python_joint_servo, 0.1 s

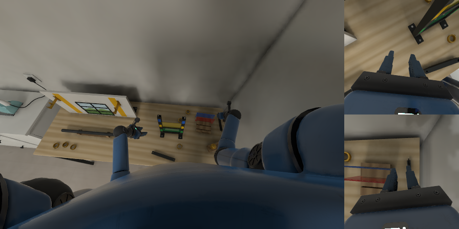R joints 37 8 73 15 -57 142, 494 -469 104, 46 -7 -89, -10 -99 2, 26. L joints 4 -7 94 27 -72 116, 449 146 132, 29 -41 -87, -82 -57 0, 42. Torso joints 842. Base. Camera 94 -11 989, 47 -8 -88, -16 -99 0
right.servo_j([0.652, 0.136, 1.267, 0.270, -0.993, 2.482])
right.gripper.move(0.026)
left.servo_j([0.068, -0.126, 1.636, 0.464, -1.253, 2.024])
left.gripper.move(0.042)
torso.move(0.842)
base.move(0.000, 0.000, 0.000)

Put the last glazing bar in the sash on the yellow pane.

right.servo_j([0.665, 0.203, 1.085, 0.241, -0.867, 2.577])
